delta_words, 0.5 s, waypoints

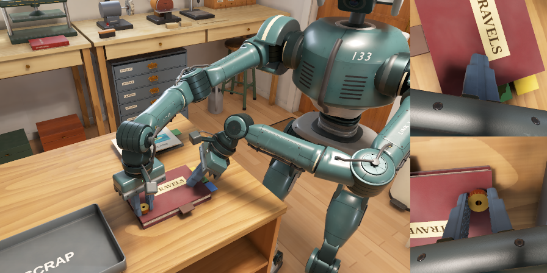R -145 576 557, -1 100 0, -76 0 -65, 23. L -30 576 655, -57 82 -5, -9 0 100, 0. Base. Camera 617, 1 55 84, 100 -1 0

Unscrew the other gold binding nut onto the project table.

R right 0 tipaway 1 ccw 68 tipright 1 close 11 L down 4 tipaway 0 B500500500
